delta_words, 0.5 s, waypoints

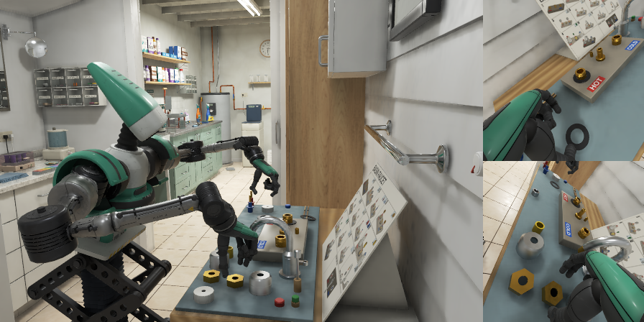R -27 415 903, -1 100 0, 57 0 82, 58, tips 15 10 124, 23 83 125, 6 84 125, -10 40 66, -22 39 60. L 73 376 1421, -14 97 -21, -83 0 56, 37, tips 15 -11 113, 15 -82 114, 6 -44 74, -10 -40 66, -22 -38 59. Base. Camera 470, 0 17 99, 100 2 0

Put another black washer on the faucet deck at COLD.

R right 0 open 1t500499500i500501500m500500501r500500499l500500500 L right 3 down 69 near 4 ccw 3 open 1t500500500i500500500m500500500r500500500l501500499 B500500500
